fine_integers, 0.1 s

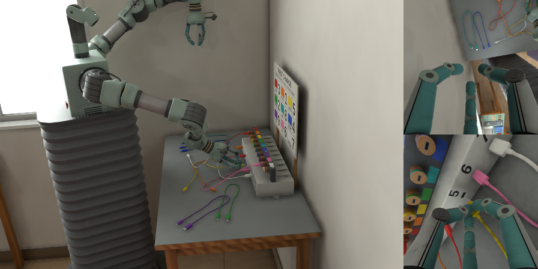R 601 -238 41, 76 -27 -59, -55 20 -81, 4, tips 0 -3 144, 13 4 145, -13 4 145. L 600 177 528, 0 0 -100, 0 -100 0, 30, tips 0 23 147, 20 -11 147, -20 -11 147. Camera -118 -1737 902, 32 86 -39, 93 -37 -7
60118,-23832,4114,-13852,19719,-10021,429,0,-296,14415,1281,416,14516,-1334,431,14467,59974,17690,52789,-31408,-9,25,2961,0,2279,14687,1964,-1131,14674,-1987,-1149,14661

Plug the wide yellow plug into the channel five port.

61175,-24460,4142,-13842,19783,-9887,0,0,-194,14320,-707,97,13418,559,108,13465,60010,17700,52760,-31420,-13,22,3052,0,2302,14654,2015,-1176,14672,-2013,-1177,14673
